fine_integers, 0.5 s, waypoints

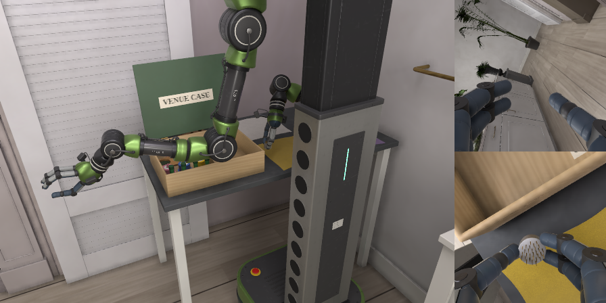R 206 41 91, 12 18 -98, 88 -47 2, 23, tips 0 -20 145, 12 19 147, -12 21 146. L 192 843 145, 3 98 -21, 31 -21 -93, 44, tips 0 31 146, 12 -30 147, -12 -30 147. Base. Camera -848 729 715, 80 -38 -46, -45 -89 -4
20642,4139,9108,-25978,-15610,-2942,2278,0,-1992,14504,1152,1938,14652,-1151,2054,14635,19221,84315,14512,-17751,-2594,-2453,4368,0,3097,14553,1151,-2980,14650,-1152,-2980,14650,0,0,0

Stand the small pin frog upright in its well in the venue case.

21794,5339,13031,-26641,-14286,-3765,816,0,-557,14002,1152,670,14252,-1152,826,14238,19217,84315,14511,-17737,-2588,-2449,4426,0,3087,14548,1151,-3069,14685,-1152,-3069,14685,-1,9,1
